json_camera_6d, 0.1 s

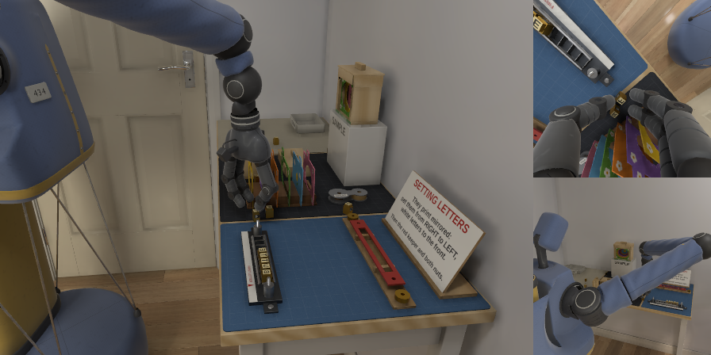R -34 50 913, 5 89 46, -76 -27 60, 22, tips 0 -23 177, 15 21 178, -15 22 178. Base. Camera 481, 0 -91 -41
{"arm": {"position": [-0.034, 0.050, 0.913], "rotation": [-0.651, 0.381, -0.656, -0.757, -0.267, 0.596], "gripper": 0.022, "thumb": [0.000, -0.023, 0.177], "index": [0.015, 0.021, 0.178], "middle": [-0.015, 0.022, 0.178]}, "base": [0.000, 0.000, 0.000]}

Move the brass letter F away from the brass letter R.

{"arm": {"position": [-0.032, 0.056, 0.915], "rotation": [-0.651, 0.381, -0.656, -0.757, -0.267, 0.596], "gripper": 0.022, "thumb": [0.000, -0.023, 0.177], "index": [0.015, 0.021, 0.178], "middle": [-0.015, 0.022, 0.178]}, "base": [0.000, 0.000, 0.000]}
